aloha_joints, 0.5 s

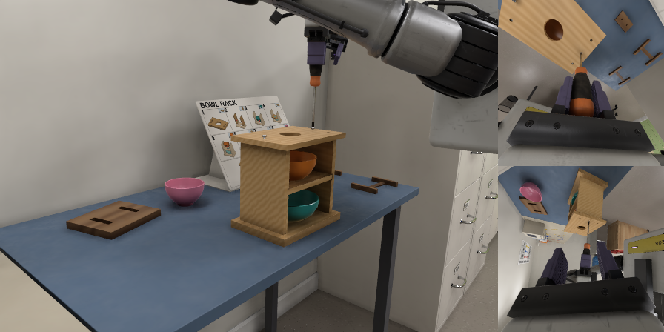R joints 96 57 -74 107 -50 79 117, 461 -195 406, -11 67 -74, -90 -38 -21, 50. L joints 113 23 -85 114 115 -94 -66, 381 25 389, 0 0 -100, 37 -93 0, 29. Torso joints 331. Base. Camera -71 915 368, 57 -79 -24, -81 -59 1
[1.968, 0.396, -1.489, 1.986, 2.002, -1.632, -1.145, 0.31, 1.678, 0.995, -1.290, 1.865, -0.872, 1.380, 2.041, 0.53, 0.331, 0.000, 0.000, 0.000]

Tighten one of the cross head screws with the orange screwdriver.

[1.852, 0.381, -1.370, 1.990, 1.935, -1.738, -2.095, 0.00, 1.679, 0.995, -1.290, 1.864, -0.872, 1.380, 2.042, 0.53, 0.330, 0.000, 0.000, 0.000]
